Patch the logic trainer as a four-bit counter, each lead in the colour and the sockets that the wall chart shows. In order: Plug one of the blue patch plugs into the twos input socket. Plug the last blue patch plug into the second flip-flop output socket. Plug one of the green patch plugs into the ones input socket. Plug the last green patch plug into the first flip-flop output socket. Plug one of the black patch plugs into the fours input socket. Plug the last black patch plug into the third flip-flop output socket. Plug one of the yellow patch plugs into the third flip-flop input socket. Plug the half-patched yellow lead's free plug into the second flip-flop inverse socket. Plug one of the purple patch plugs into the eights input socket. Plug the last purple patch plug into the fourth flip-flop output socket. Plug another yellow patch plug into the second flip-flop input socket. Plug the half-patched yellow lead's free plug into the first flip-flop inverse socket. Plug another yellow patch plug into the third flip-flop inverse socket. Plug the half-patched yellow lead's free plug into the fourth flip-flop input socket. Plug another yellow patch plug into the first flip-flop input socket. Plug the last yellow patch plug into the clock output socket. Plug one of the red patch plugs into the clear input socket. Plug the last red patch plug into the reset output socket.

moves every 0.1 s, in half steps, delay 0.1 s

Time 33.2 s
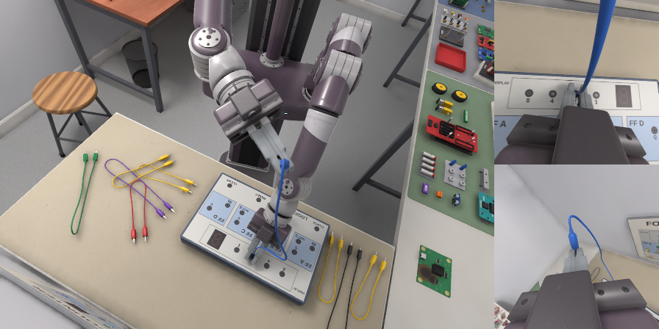C555 R525579305553517417420542458003e492560422 L523683301465578448417500556011e563594381

L502498504500500500515
hold
hold
hold
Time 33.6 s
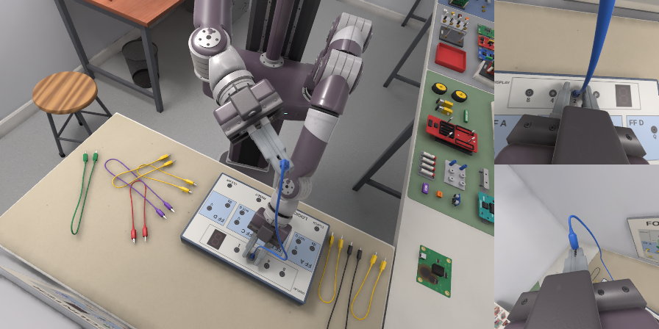C555 R525579305553517417420542458003e492560422 L524683301465578448417500556026e564594381

L500498502
L506486510
L512470522
L518458530
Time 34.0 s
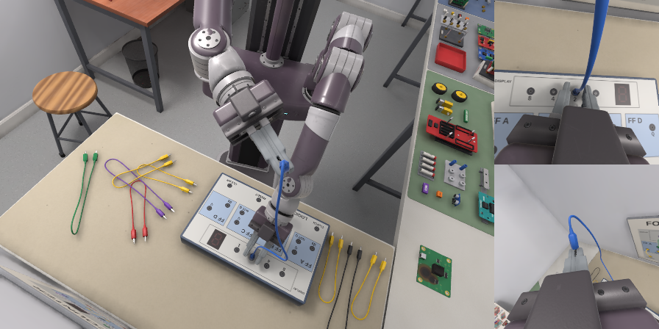C555 R525580305553517417420542458003e492560422 L524682301465578448417500556026e564593382

L520452534502500500500
Re500504498 L518444538506500498500e510434518
R498502500 L514436540510502498500
R496518500500500504500 L508420548516502500500
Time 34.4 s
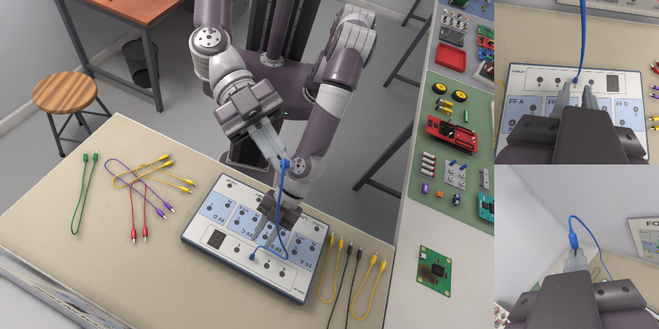C555 R525579305553517417420542458003e492560422 L528670309465579450417499556026e567582388

R494540500498498506500 L506404556520502500500
R492564498494496508500 L508398562522502498500
R490588496494496512500 L510398562524502496500
R488604494494496516500e494532466 L510408554522500496500e510476526
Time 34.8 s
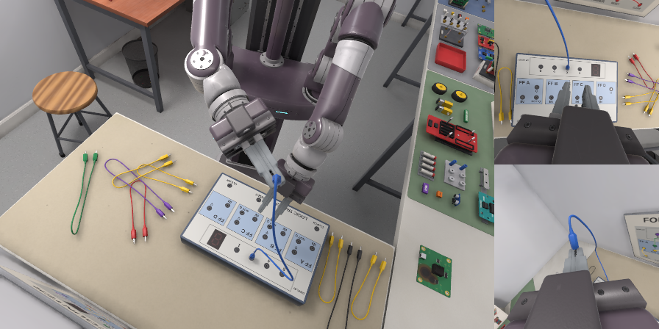C555 R524588304553518417419538456003e491563420 L530652319465584460418493556026e570565397

R486616496494494516500 L508416548518500498500e514472544
R490618506492494514500 L504436536514500498500e510478530
R498612520492496514500 L502456526510502498500
R508606536494496514500 L500478516506502500500
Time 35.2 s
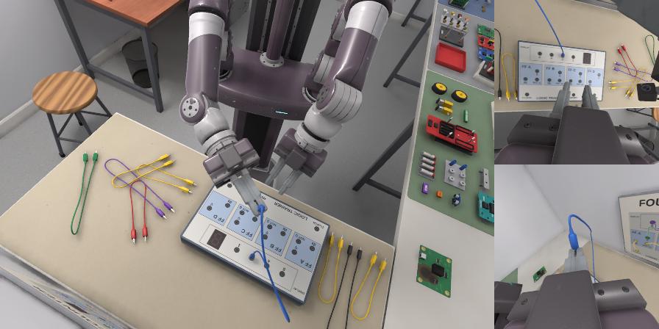C555 R521616304554519418417525451003e490571413 L532634330467590472417487555026e573558406

R516602550496496512500
R520590556496496510500
R520578554496496508500
R514556542
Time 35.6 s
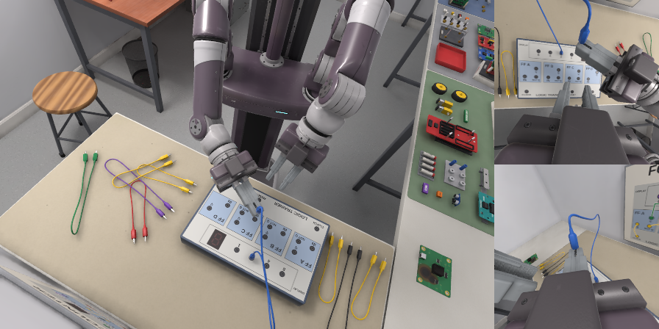C555 R525637314554521419416516448003e491579412 L532633331467590474418486555026e574557407

R510536528498498504500e504520508 Le500500500
R506520516
hold
hold
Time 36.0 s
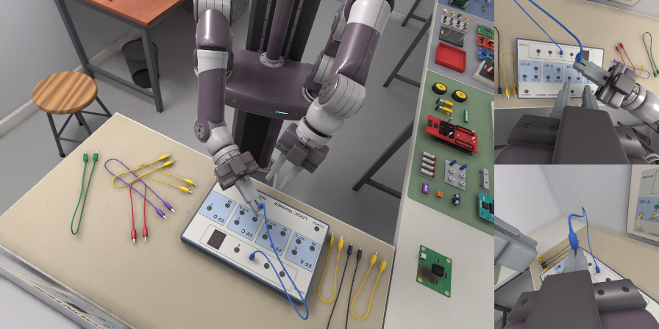C555 R526644319555521419416513447003e492583414 L532633331467591474418486555026e574557407

hold
hold
hold
hold
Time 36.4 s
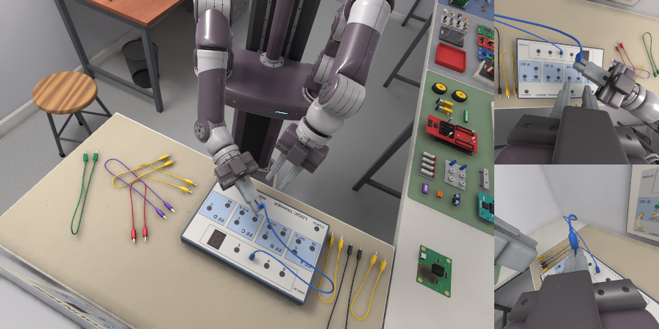C555 R526644318555521419416513447003e492583414 L532633331467590474418486555026e574557407

hold
hold
hold
hold
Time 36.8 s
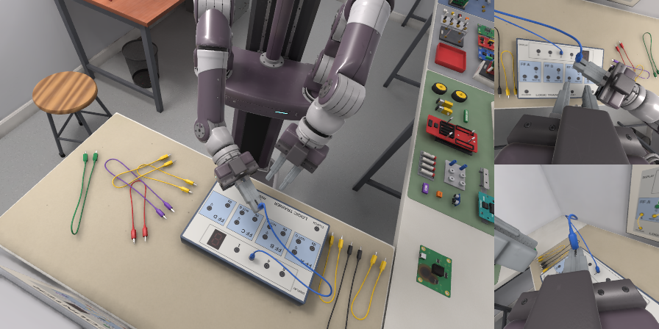C555 R526644318555521419416513447003e492583414 L532633331467590474418486555026e574557407

hold
hold
hold
hold
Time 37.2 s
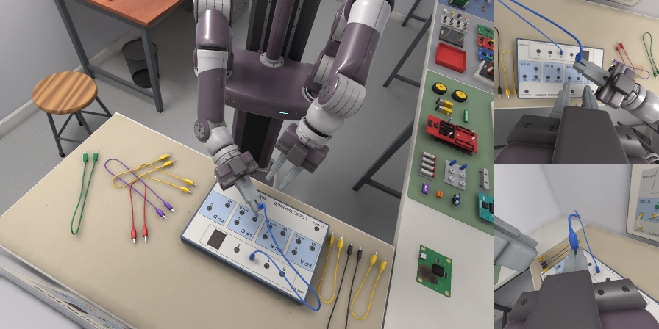C555 R526644318555521419416513447003e492583414 L532633331467590474418486555026e574557407

hold
hold
hold
hold
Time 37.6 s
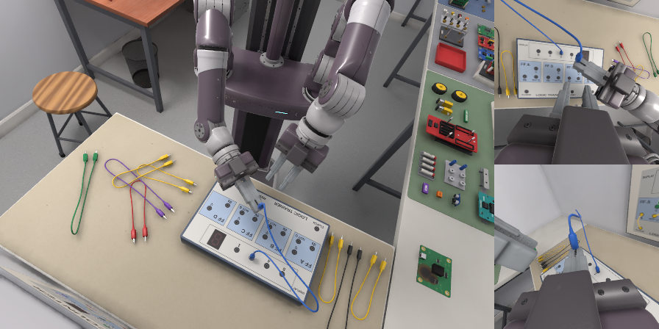C555 R526644318555521419416513447003e492583414 L532633331467590474418486555026e574557407

hold
hold
hold
hold
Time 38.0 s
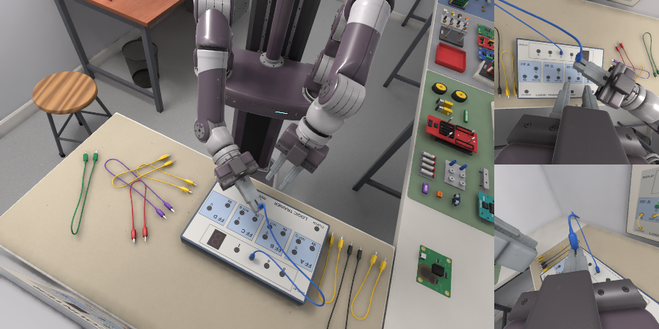C555 R526644318555521419416513447003e492583414 L532633331467590474418486555026e574557407

L494502490
L486506476498500498500
L478512464496498498500
L474512456
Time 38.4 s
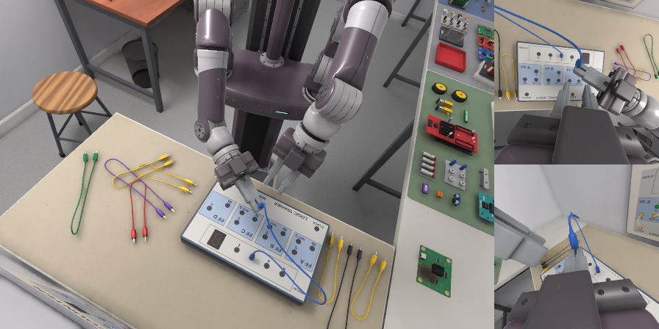C555 R526644319555521419416513447003e492583414 L530634327467591473418487555026e572558405

L476510460496500500500
L478508466
L482506474
L484504480
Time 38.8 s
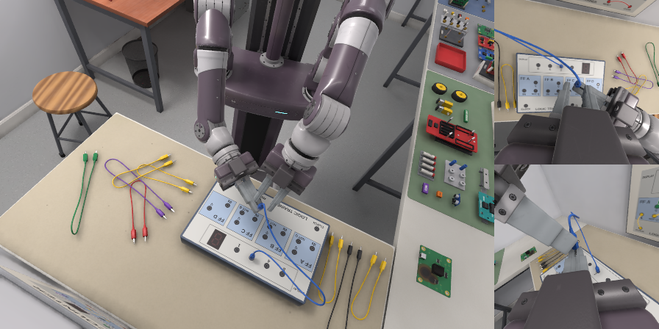C555 R526644318555521419416513447003e492583414 L525636319468590471417488555026e569563397

L490500488
hold
hold
hold
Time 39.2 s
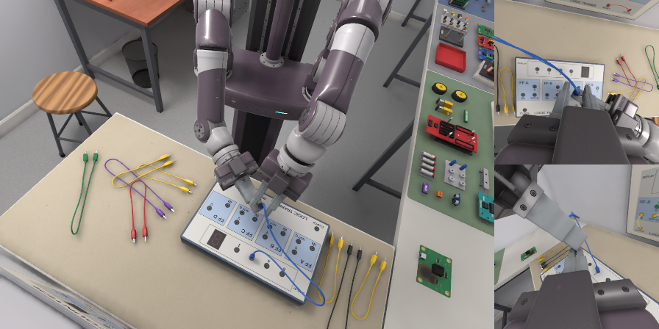C555 R526644318555521419416513447003e492583414 L523637316468590471417488555026e567565394

L502500502500500500474
hold
L500498502
hold
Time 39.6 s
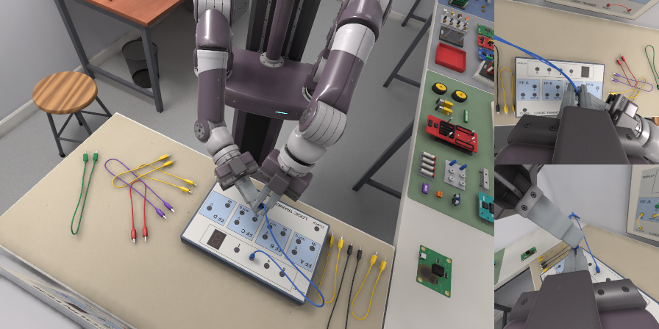C555 R526644318555521419416513447003e492583414 L523637316468590471417488555012e567565394

hold
hold
hold
hold
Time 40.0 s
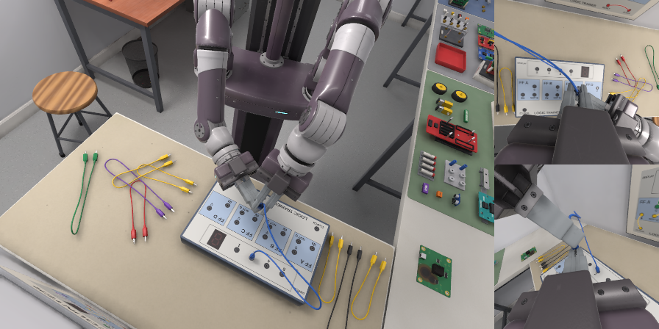C555 R526644319555521419416513447003e492583414 L523637316467590471417488555011e567565394

hold
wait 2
R500498502500500500532
hold
hold
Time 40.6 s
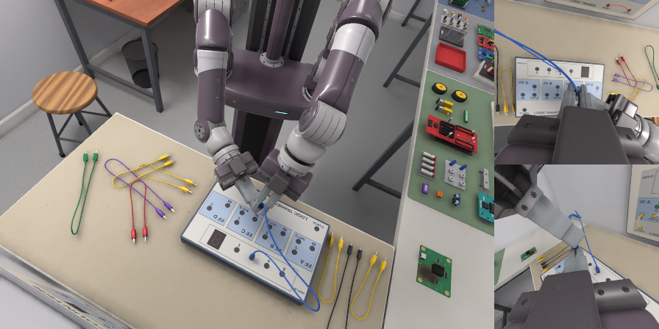C555 R526644318555521419416513447011e492583414 L523637316468590471417488555011e567565394

hold
R494498512504500502500
R484500526512500508500
R470500536518502510500
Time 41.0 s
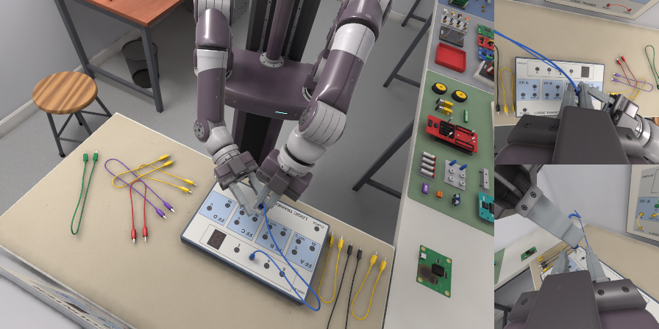C555 R526644319555522419416514447035e492582414 L523637316468590471417488555011e567565394

R452500538520504512500
R428500536526506514500 L508506506496500500500
R404500532530510516500e476448520 L518518508492498500500e504500506
R388502534532514518500e474446516 L532534512484498500500e514490524
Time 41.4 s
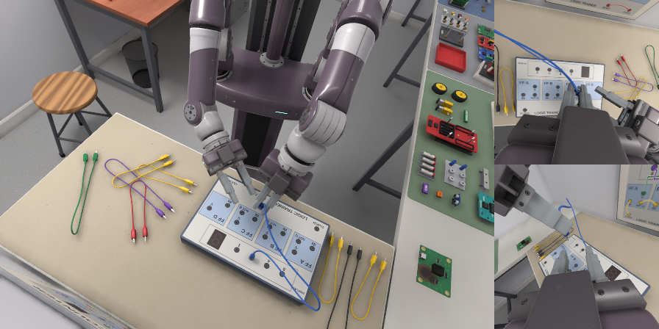C555 R518644326551536422414514450035e489574421 L523637316468590471418488555011e567564394

R380504538534516518500e484472508 L548550518476498500500e520486528
R380508542534516518500 L554558522474496500500
R384514548534512518500 L546562518480496500500
R386524554534508518500e468472494 L532566510486498500500
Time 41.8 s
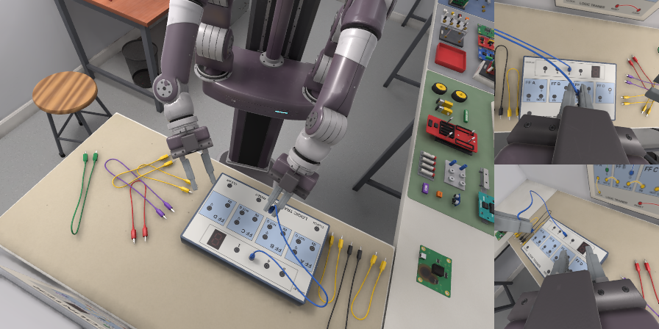C555 R493645333538559429408513462035e483566426 L531646319467585459417495555011e571563400

R388530556534506516500e464482490 L520568504492498498500
R392534560534504514500e462492490 L508566500
R394534564534502512500e460498486 L498562498498500500500
R392534568534502514500 L496558498
